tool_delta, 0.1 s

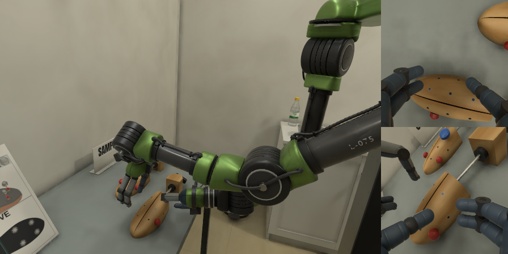R -43 471 651, -67 52 53, 74 46 48, 27, tips 0 -22 130, 12 22 131, -12 22 131. L -161 456 656, -19 98 4, 37 3 93, 58, tips 0 39 145, 12 -37 146, -12 -37 146. Base. Camera 543, 2 32 95, 100 -5 0

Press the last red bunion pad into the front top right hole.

R564525522480491537499t500500499i500499500m500499500 L502500498500500500501t500500500i500500500m500500500 B500500500
